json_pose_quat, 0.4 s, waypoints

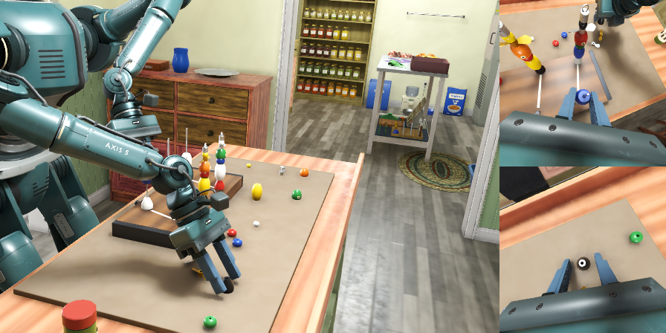R 644 -289 33, 57 -10 -82, -17 -99 0, 43. L 387 -103 133, 50 -29 -82, -51 -86 0, 25. Base. Camera 873 -1000 508, -26 91 -33, 95 29 6
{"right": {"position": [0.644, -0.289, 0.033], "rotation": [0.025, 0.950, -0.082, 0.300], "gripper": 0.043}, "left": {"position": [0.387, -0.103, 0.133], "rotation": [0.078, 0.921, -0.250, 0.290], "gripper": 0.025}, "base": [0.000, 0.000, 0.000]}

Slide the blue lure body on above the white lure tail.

{"right": {"position": [0.644, -0.288, 0.029], "gripper": 0.000}, "left": {"position": [0.387, -0.103, 0.100], "rotation": [0.078, 0.920, -0.249, 0.291], "gripper": 0.044}}
